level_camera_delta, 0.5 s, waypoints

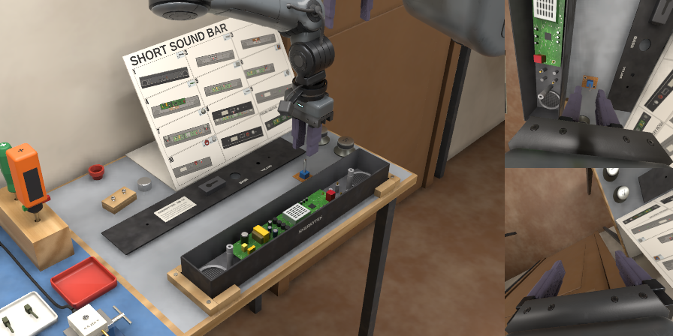R 229 598 1451, 0 100 0, -89 0 -45, 94. L 114 745 1120, 0 100 0, -70 0 71, 28. Base. Camera 835, 0 58 81, 100 0 0

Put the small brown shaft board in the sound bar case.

R500500500 L502570508500500500500 B500500500
